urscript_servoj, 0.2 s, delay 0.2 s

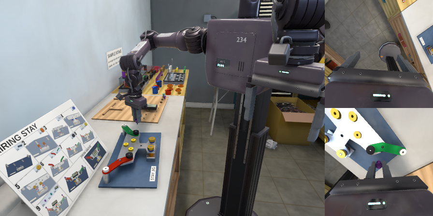R joints 63 86 -80 121 -76 -10 116, 336 -369 981, -1 0 -100, 12 -99 0, 18. L joints -25 138 34 104 -77 40 134, 460 303 1248, 0 0 -100, 0 -100 0, 110. Torso joints 850. Base. Camera 880 429 1441, -62 -69 -39, -74 67 -2
servoj([1.1055, 1.5078, -1.4040, 2.1077, -1.3321, -0.1703, 2.0272]) # right
rq_move(213) # right
servoj([-0.4406, 2.4017, 0.5987, 1.8146, -1.3451, 0.7017, 2.3305]) # left
rq_move(0) # left
set_torso([0.850])
set_base([0.000, 0.000, 0.0000])

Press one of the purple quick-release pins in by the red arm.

servoj([1.3384, 1.1618, -1.5497, 1.8822, -1.4162, -0.1488, 2.1585]) # right
rq_move(255) # right
servoj([-0.4400, 2.3983, 0.5982, 1.8183, -1.3442, 0.6993, 2.3321]) # left
set_torso([0.851])
set_base([0.000, 0.000, 0.0002])
